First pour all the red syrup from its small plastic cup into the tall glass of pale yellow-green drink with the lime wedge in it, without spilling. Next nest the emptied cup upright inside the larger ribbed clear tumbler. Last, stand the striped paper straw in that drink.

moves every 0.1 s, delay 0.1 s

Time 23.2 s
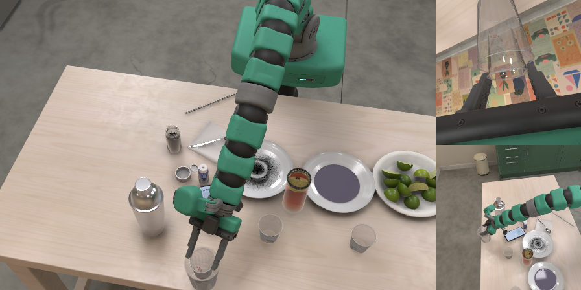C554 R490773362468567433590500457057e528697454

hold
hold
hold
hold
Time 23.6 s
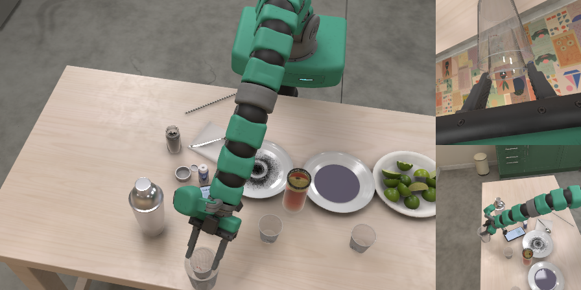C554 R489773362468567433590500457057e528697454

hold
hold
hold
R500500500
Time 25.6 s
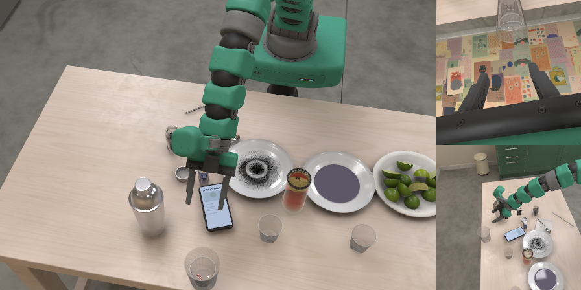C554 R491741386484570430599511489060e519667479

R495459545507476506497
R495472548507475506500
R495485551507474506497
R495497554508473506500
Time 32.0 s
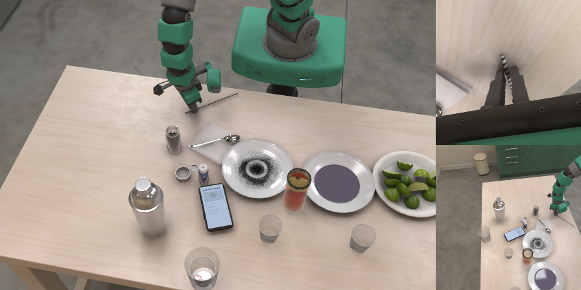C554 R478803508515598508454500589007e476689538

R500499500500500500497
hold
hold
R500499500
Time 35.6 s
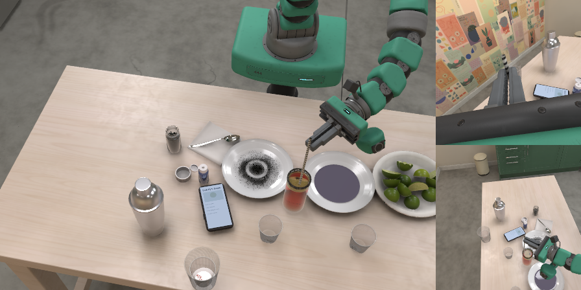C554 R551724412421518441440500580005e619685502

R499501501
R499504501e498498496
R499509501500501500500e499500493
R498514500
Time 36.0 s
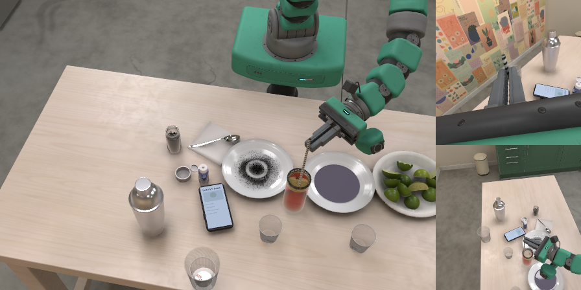C554 R551727413421517441440500580005e619685501

R499519499
R500522500e503514493
R500525500
R500526501e501514489
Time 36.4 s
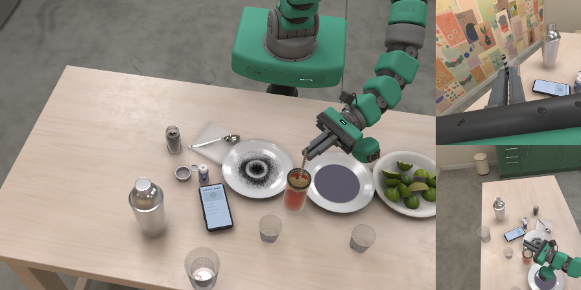C554 R551737412421517441441500580005e620692498

R500527501e502513488
R500528501e501517489
R500526500
R501524500
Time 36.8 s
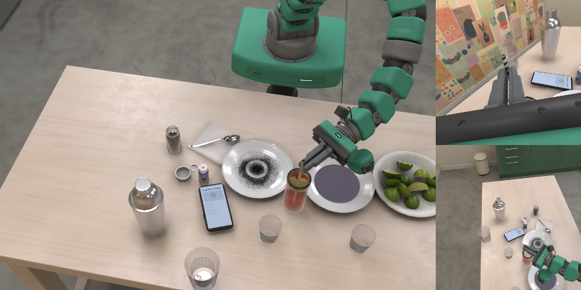C554 R551749412421517441441500580005e621700494

R500521501
R500516501
R500507501
Re498494492
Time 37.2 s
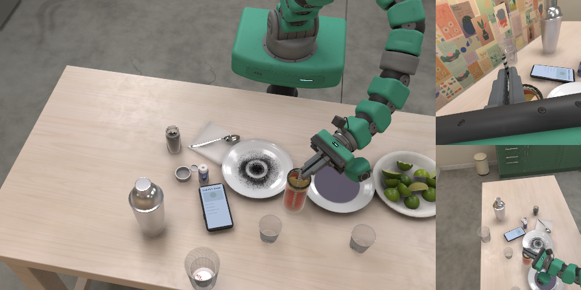C554 R551757412421517441440500580005e622706493

hold
hold
hold
hold
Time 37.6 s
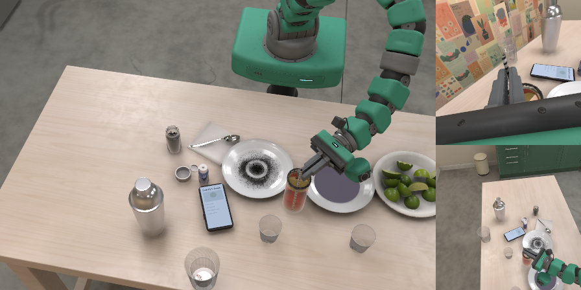C554 R551757412421518441440500580005e621704491

hold
R500499500
R500501500
R500502500
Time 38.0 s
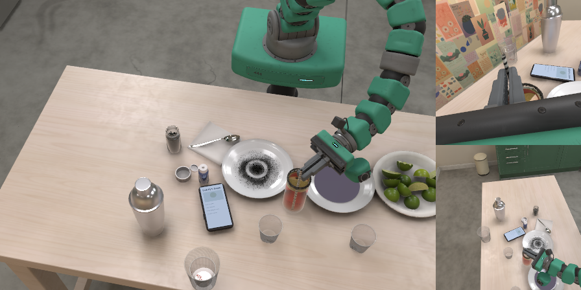C554 R551757412421518441440500580005e621704491

R500503500
R500503501
R500503501
R500499500
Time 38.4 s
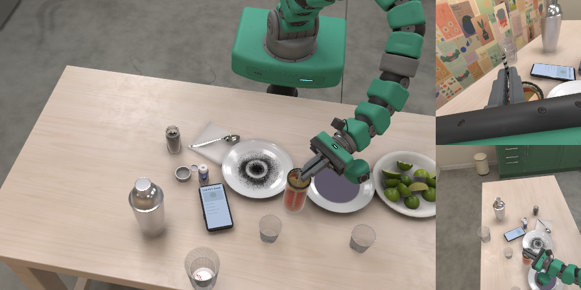C554 R551758412421517441440500580005e621706491

hold
hold
hold
hold
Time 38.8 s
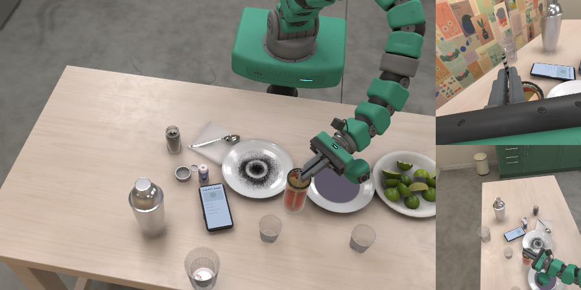C554 R551758412421518441440500580005e621705491

hold
R500498501500500501525
hold
hold
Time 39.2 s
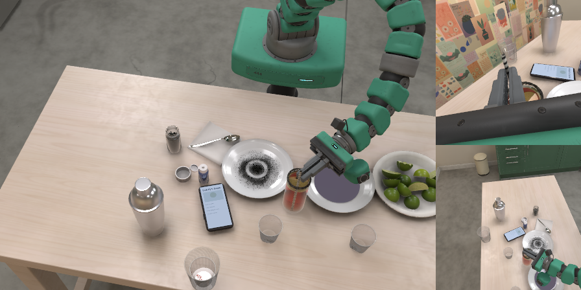C554 R551758412421517441440499580007e621706491

hold
hold
hold
R502498501
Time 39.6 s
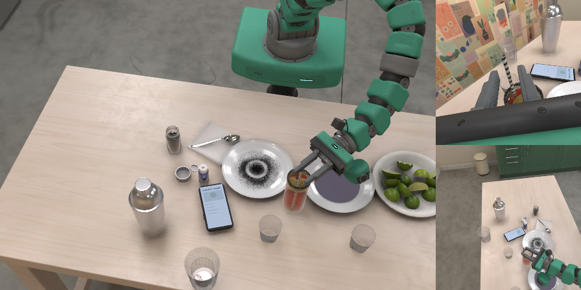C554 R551758412421517441440500580030e621706491

R505497503
R509492507500500499500
R513485510501500498500
R515476512503500496500
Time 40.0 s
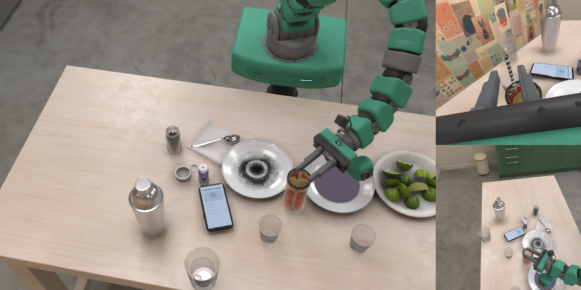C554 R554755415421519441440500580030e623701494

R515467512505500493500
R515462512507500491500
R514460511507501490500
R510466509506501492500
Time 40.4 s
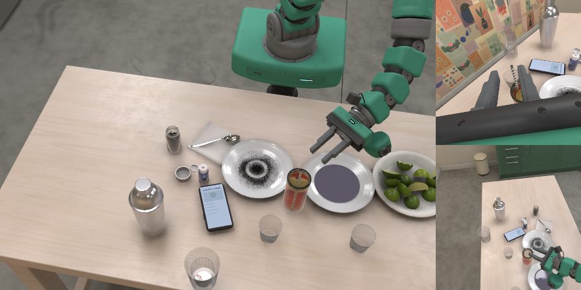C554 R561739420425534443440500580030e617677502

R507475505504500494500
R505486503503500497500
R501493501
hold
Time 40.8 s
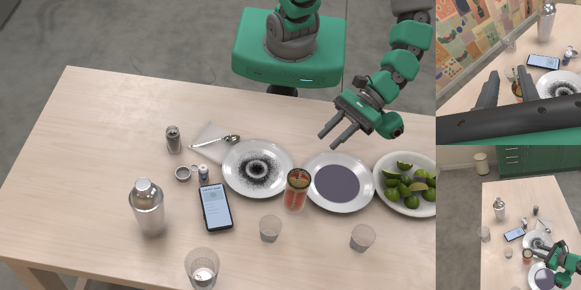C554 R563732421427541445440500580030e612667504

hold
hold
hold
hold
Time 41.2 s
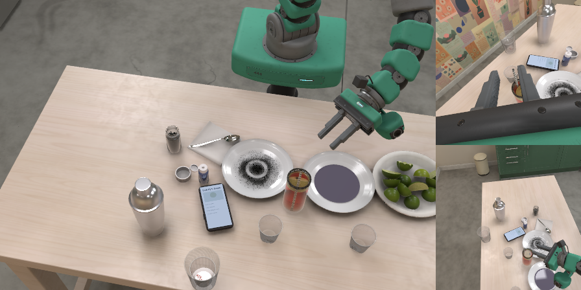C554 R563732421427541445440500580030e612667504

hold
hold
hold
hold
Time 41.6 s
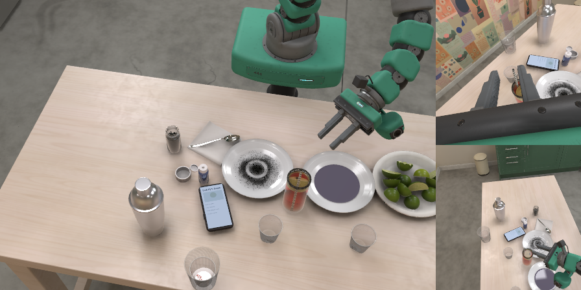C554 R563732421427541445440500580030e612667504

hold
hold
hold
hold
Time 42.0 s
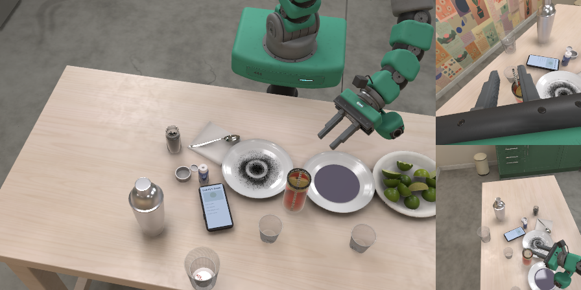C554 R563732421427541445440500580030e612667504

hold
hold
hold
hold
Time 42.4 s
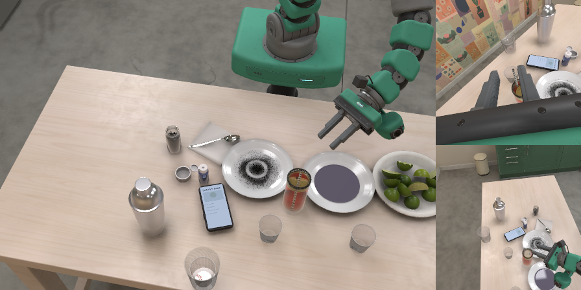C554 R563732421427541445440500580030e612667504

done
